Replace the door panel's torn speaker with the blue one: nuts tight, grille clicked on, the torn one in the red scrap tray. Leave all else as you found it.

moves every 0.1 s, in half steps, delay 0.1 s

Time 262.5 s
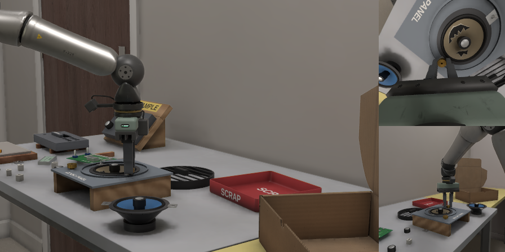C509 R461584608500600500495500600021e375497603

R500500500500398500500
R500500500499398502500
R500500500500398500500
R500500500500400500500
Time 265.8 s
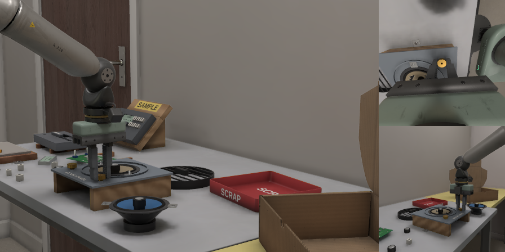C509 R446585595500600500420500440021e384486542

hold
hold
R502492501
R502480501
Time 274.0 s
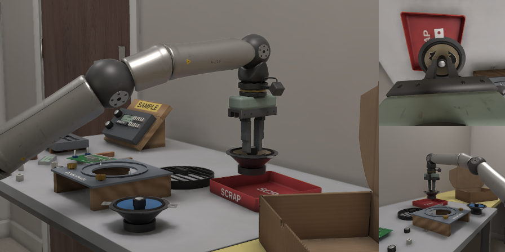C509 R533572613500600500420500440025e455528567

R500544500e507508481
R500550500
R500542500
R498526499
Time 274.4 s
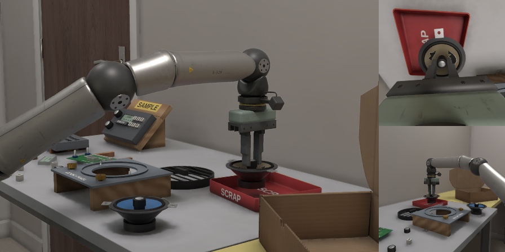C509 R533582613500600500420500440025e457529564

R498514499
R500506500
R499500502
hold
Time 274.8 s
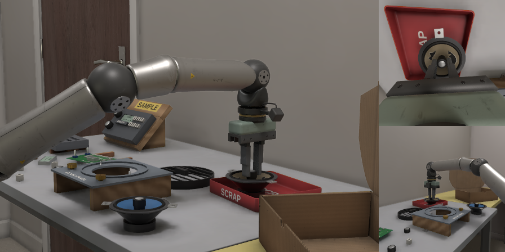C509 R533587613500600500420500440025e457530563

hold
R500502500500500500515
hold
hold
hold
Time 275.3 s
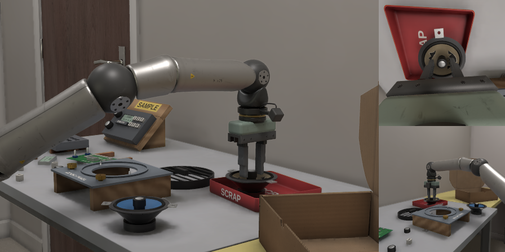C509 R533587613500600500420500440040e457530563

R498498499
R498486499
R497470498500502500500
R486458489500506500500
R471454474500514500500
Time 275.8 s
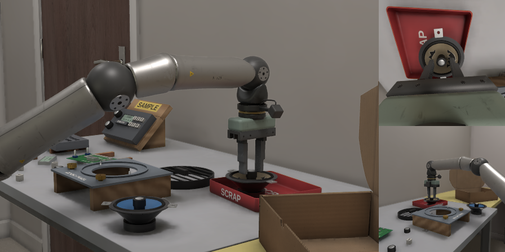C509 R532584612500600500420500440040e456529563

R453470455500530500500
R436490440500548500500
R425498432502566501500
R423498434502580501500
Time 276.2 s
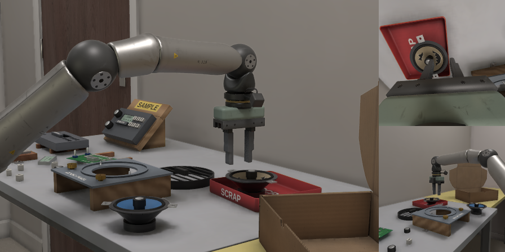C509 R522578603500600500408500460040e447516553

R425500432499590502500e416434468
R426500434499598502500
R426500434501602503500
R425498432500602500500
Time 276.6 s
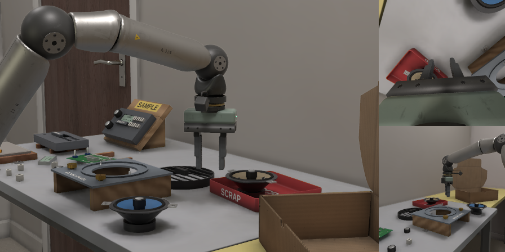C509 R506578589500600500403500525040e428501546

R425498432500602500500
R426498434499600502500
R426500434501594503500
R428500435502586501500
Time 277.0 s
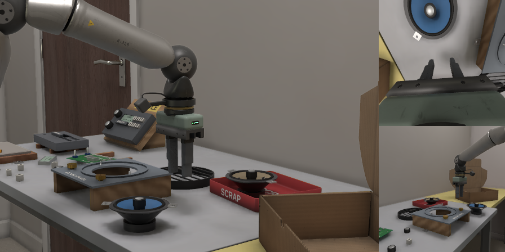C509 R489577574500600500449500586040e407490549

R430500438500572500500
R438500446499556502500
R455500459499538502500
R472500473499522502500
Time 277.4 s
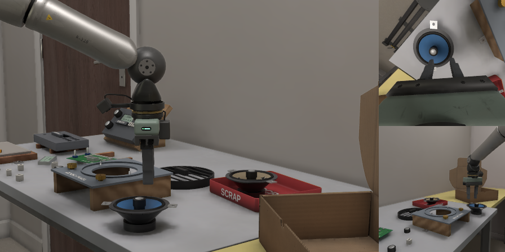C509 R473578561501600500502500600040e389486555

R487500487499510502500
hold
R502500501500500500500
hold
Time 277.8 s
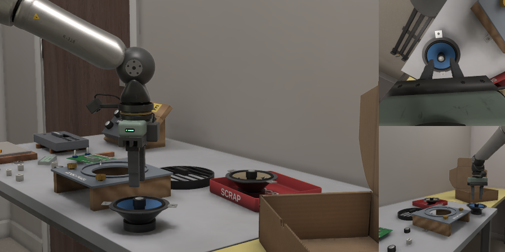C509 R470578557500600500513500599040e386485556

R500500500
R502510497
R505522496
R505532496
R502536497
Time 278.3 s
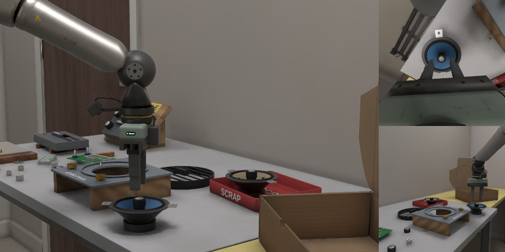C509 R470580557500600500513500599040e387485556

R501530498
R502522501
R500514500
R500510500500498500460
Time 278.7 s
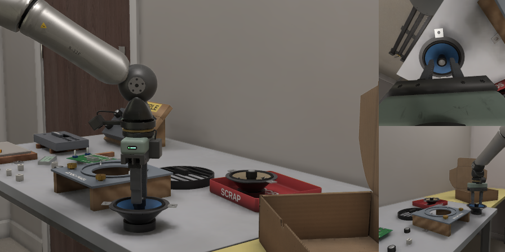C509 R471586557500600500513500599040e391486554

hold
R500502500500500500500
hold
R500500500
R500488500
R500472500
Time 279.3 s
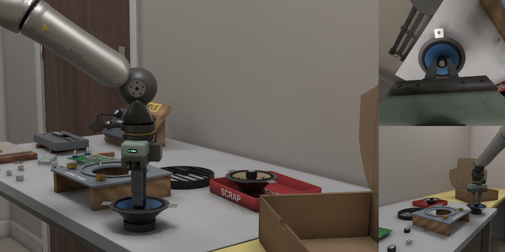C509 R471587557500600500512500599025e391486554

R500442500
R500418500500496500500
R497412508500482500500
R493424522500466500500
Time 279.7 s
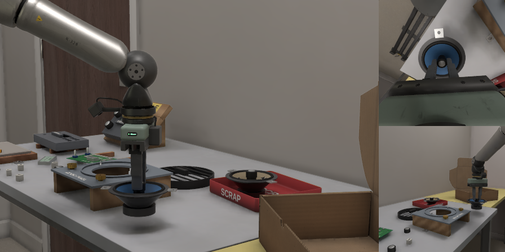C509 R471577557500600500511500599025e386485556

R485452550500446500500
R476478578500426500500
R471492593500412500500
R470496595500404500500
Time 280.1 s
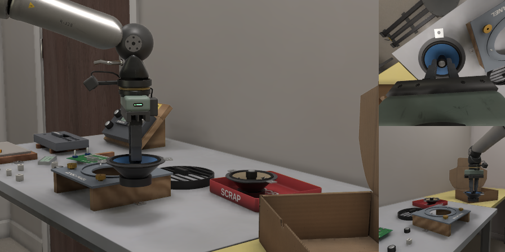C509 R468566567500600500472500596025e380485560

R470498595501400498500e485500516
R470498595501398498500
R468496594500398500500
R469496596500398500500
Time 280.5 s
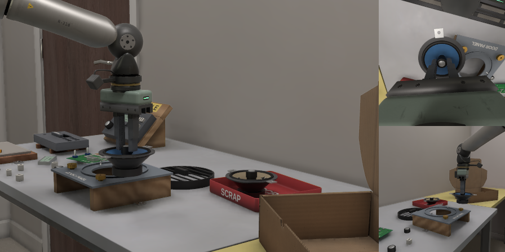C509 R461566588500600500414500550025e377485562

R469496596500400500500
R470498595500404500500
R472498589500416500500
R474500578502430501500
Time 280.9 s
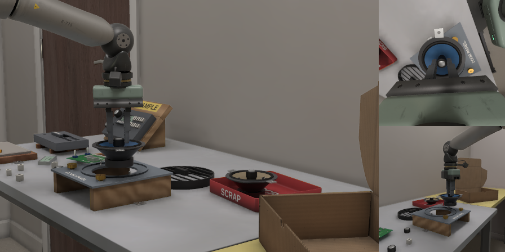C509 R454566609500600500403500477025e381485562

R484508551502452501500
R494514525500472500500
R497510508500488500500
hold
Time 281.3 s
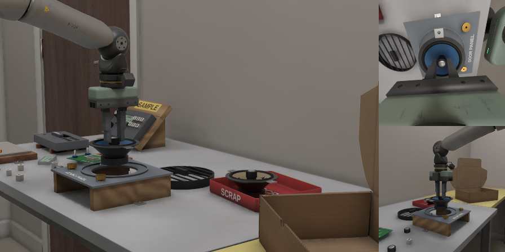C509 R451569621500600500419500441025e387485562

hold
hold
R501496498500500500500
R501498498
R500508500
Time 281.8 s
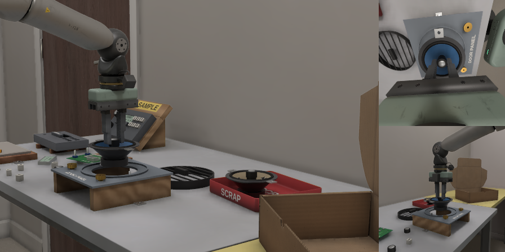C509 R451569621500600500420500440025e387485562

R498520499
R500532500
R500542500
R500544500
